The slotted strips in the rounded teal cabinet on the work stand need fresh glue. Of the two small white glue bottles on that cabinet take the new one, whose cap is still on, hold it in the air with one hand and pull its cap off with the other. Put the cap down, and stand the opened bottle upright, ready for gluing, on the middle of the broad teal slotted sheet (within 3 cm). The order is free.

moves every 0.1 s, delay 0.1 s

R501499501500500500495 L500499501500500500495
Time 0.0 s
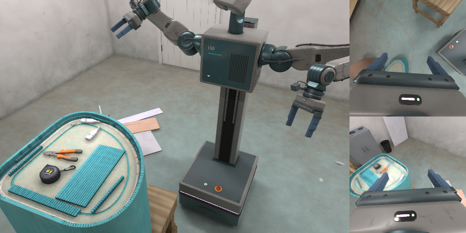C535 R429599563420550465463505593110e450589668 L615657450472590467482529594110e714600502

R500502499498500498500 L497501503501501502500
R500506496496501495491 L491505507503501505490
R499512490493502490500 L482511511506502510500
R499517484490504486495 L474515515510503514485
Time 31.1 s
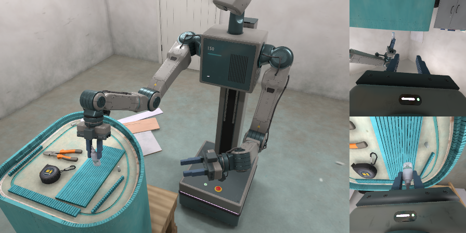C535 R422673434493594467598500478027e468662522 L505674420401501485515497401046e597713501

R492526504
R498520502
R501513501
R501507501
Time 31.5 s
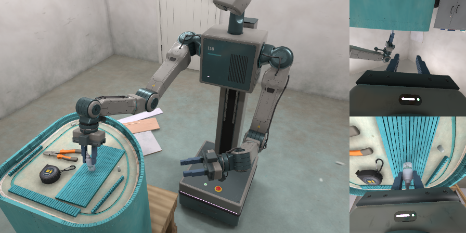C535 R417683436491594467597500475027e466666525 L505674420401501485515497401046e597713501

hold
R501500501
hold
L501499501
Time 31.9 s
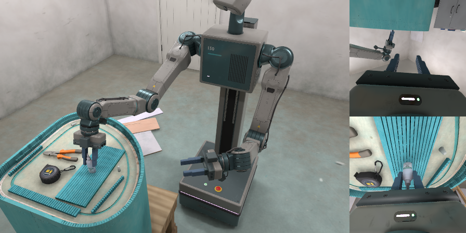C535 R417684436491594467597501475027e466667525 L505674420401501485515497401046e597713501

hold
R501500501500500499527
hold
hold
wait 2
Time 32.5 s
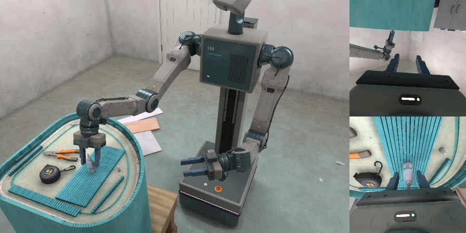C535 R417685436492594467597500475054e466667525 L505674420401501485515497401046e597713501

hold
hold
R501495502
R502491503
R503483507
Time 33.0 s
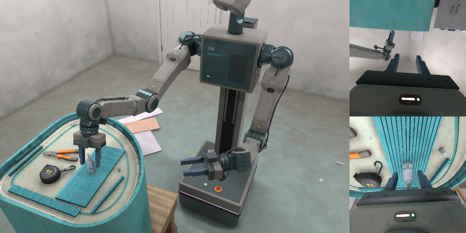C535 R417685436492594467597500475054e466667525 L505674420401501485515497401046e597713501

R504476511
R505469518499500501500
R506464524497500502500
R507463531496500503500
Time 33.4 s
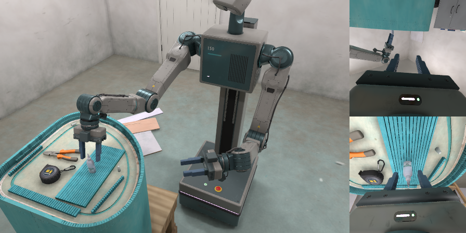C535 R418678439492594467597500475054e465667526 L505674420401501485515497401046e597713501

R508465535496500503500
R508471533496500503500
R507478527
R505487517
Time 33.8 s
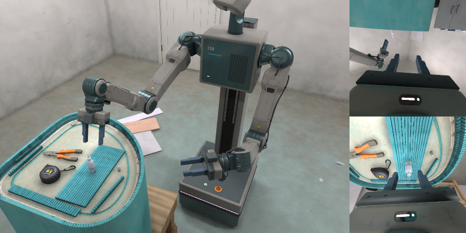C535 R420666449488592462597502475054e464673530 L505674420401501485515497401046e597713501

hold
R502498503500500500500
hold
hold
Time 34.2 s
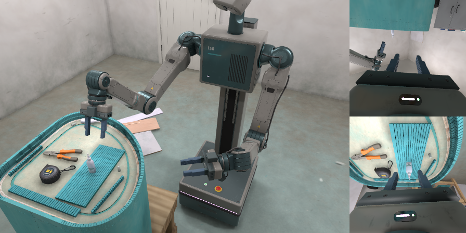C535 R421663453487591461597503475054e463674532 L505674420401501485515497401046e597713501

hold
hold
hold
R501498500
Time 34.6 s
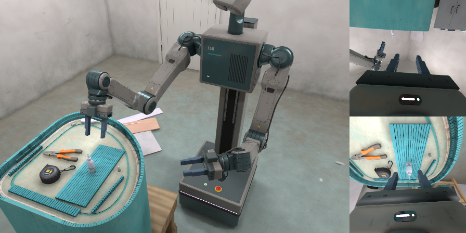C535 R421663453487591461597503475054e463674532 L505674420401501485515497401046e597713501

hold
hold
hold
hold
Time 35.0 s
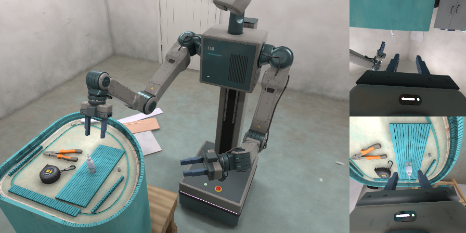C535 R421663453487591461597503475054e463674532 L505674420401501485515497401046e597713501

done
